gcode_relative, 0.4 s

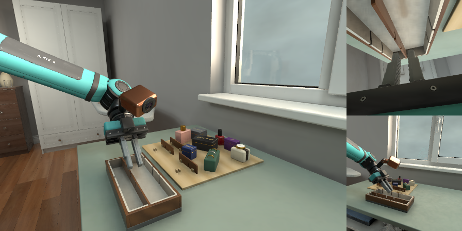R 697 4 73, 16 -70 -70, 98 22 0, 15. Camera 685 -452 297, 24 94 -23, 97 -26 -3

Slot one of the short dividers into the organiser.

G91 G1 X49.4 Y73.5 Z21.8 A1.2 B0.2 C0.0 S25.6
